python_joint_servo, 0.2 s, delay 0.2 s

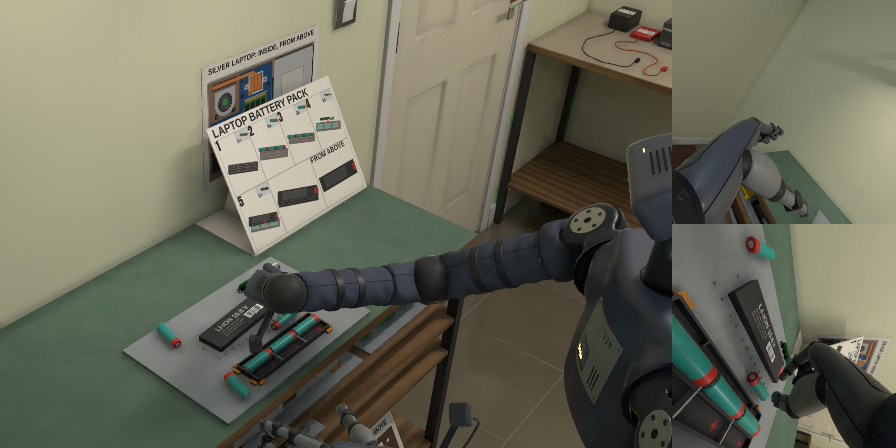R joints 53 20 -43 71 -11 -112 31, 617 -344 59, -38 -57 -73, 83 -56 1, 8, tips 15 30 125, 15 63 125, 6 43 75, -10 40 66, -21 39 60. L joints 20 17 9 133 36 -63 70, 549 204 315, 59 -79 -17, -80 -55 -23, 96, tips 15 12 123, 21 -106 124, 4 -106 125, -13 -107 122, -28 -104 102. Torso joints 630. Camera 554 959 1113, -2 -83 -55, -100 -1 7
right.servo_j([0.920, 0.352, -0.749, 1.245, -0.198, -1.947, 0.548])
right.gripper.move(0.008)
right.move_thumb(0.015, 0.030, 0.125)
right.move_index(0.015, 0.063, 0.125)
right.move_middle(0.006, 0.043, 0.075)
right.move_ring(-0.010, 0.040, 0.066)
right.move_little(-0.021, 0.039, 0.060)
left.servo_j([0.350, 0.290, 0.164, 2.317, 0.622, -1.104, 1.222])
left.gripper.move(0.096)
left.move_thumb(0.015, 0.012, 0.123)
left.move_index(0.021, -0.106, 0.124)
left.move_middle(0.004, -0.106, 0.125)
left.move_ring(-0.013, -0.107, 0.122)
left.move_little(-0.028, -0.104, 0.102)
torso.move(0.630)

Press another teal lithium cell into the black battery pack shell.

right.servo_j([0.892, 0.370, -0.734, 1.286, -0.190, -1.948, 0.557])
right.move_index(0.015, 0.064, 0.125)
right.move_ring(-0.010, 0.041, 0.066)
left.servo_j([0.350, 0.289, 0.164, 2.317, 0.620, -1.104, 1.223])
